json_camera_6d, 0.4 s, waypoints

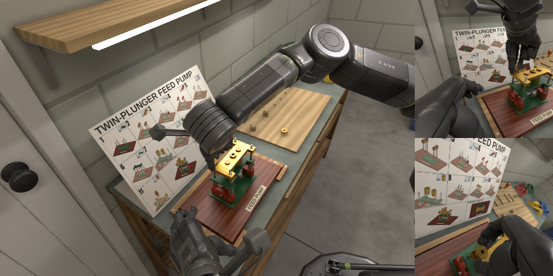R 13 59 611, 8 75 65, 7 -66 75, 25, tips 14 27 124, 23 67 125, 6 66 124, -10 41 58, -22 41 52. L 9 188 482, 36 22 91, 74 53 -42, 96, tips 15 12 123, 21 -106 124, 4 -106 125, -13 -107 122, -28 -104 102. Base. Camera 610, -8 -75 -65
{"right": {"position": [0.013, 0.059, 0.611], "rotation": [-0.994, 0.014, 0.110, 0.074, -0.658, 0.749], "gripper": 0.025, "thumb": [0.014, 0.027, 0.124], "index": [0.023, 0.067, 0.125], "middle": [0.006, 0.066, 0.124], "ring": [-0.010, 0.041, 0.058], "little": [-0.022, 0.041, 0.052]}, "left": {"position": [0.009, 0.188, 0.482], "rotation": [0.568, -0.823, -0.025, 0.742, 0.525, -0.416], "gripper": 0.096, "thumb": [0.015, 0.012, 0.123], "index": [0.021, -0.106, 0.124], "middle": [0.004, -0.106, 0.125], "ring": [-0.013, -0.107, 0.122], "little": [-0.028, -0.104, 0.102]}, "base": [0.000, 0.000, 0.000]}

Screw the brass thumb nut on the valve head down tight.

{"right": {"position": [0.013, 0.058, 0.609], "rotation": [-0.622, 0.550, -0.557, -0.779, -0.361, 0.514], "gripper": 0.028, "thumb": [0.015, 0.025, 0.124], "index": [0.023, 0.068, 0.126], "middle": [0.007, 0.068, 0.125], "ring": [-0.010, 0.041, 0.064], "little": [-0.021, 0.040, 0.056]}, "left": {"position": [0.010, 0.187, 0.483], "rotation": [0.568, -0.822, -0.024, 0.742, 0.525, -0.417], "gripper": 0.096, "thumb": [0.015, 0.012, 0.123], "index": [0.021, -0.106, 0.124], "middle": [0.004, -0.106, 0.125], "ring": [-0.013, -0.107, 0.122], "little": [-0.028, -0.104, 0.102]}, "base": [0.000, 0.000, 0.000]}
